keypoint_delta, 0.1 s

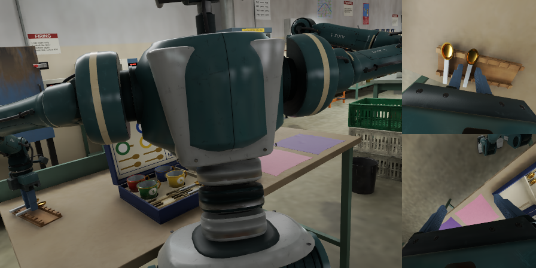R 323 141 949, 0 100 0, -98 0 -20, 110. L -620 419 908, 0 100 1, 81 1 -58, 28. Base. Camera 449, -2 24 97, 100 10 0

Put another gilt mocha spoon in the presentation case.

R500500500 L500502501500500500500500500 B500500500
